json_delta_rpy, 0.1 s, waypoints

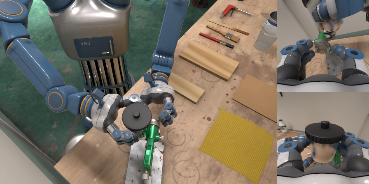R 713 145 218, 45 89 5, 89 -45 -5, 59, tips 0 -39 116, 15 42 118, -15 42 118. L 681 201 158, 96 -29 -4, -28 -88 -39, 41, tips 0 32 116, 15 -31 117, -15 -31 117. Camera 946 128 687, -56 6 -83, 12 99 -1

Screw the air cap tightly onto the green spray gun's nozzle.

{"right": {"position": {"x": -0.2, "y": 0.1, "z": -0.4}, "rotation": {"roll": -0.4, "pitch": -0.2, "yaw": -0.1}, "grip": 0.38, "thumb": {"thumb_x": 0.0, "thumb_y": 14.2, "thumb_z": -3.7}, "index": {"index_x": 0.1, "index_y": -13.1, "index_z": -2.1}, "middle": {"middle_x": 0.1, "middle_y": -12.3, "middle_z": -2.2}}, "left": {"position": {"x": 4.1, "y": -0.6, "z": -0.1}, "rotation": {"roll": -14.4, "pitch": 4.1, "yaw": 0.0}, "grip": 0.35, "thumb": {"thumb_x": 0.0, "thumb_y": -0.7, "thumb_z": -0.1}, "index": {"index_x": -0.7, "index_y": -0.7, "index_z": -0.9}, "middle": {"middle_x": 0.0, "middle_y": -0.1, "middle_z": -0.1}}}
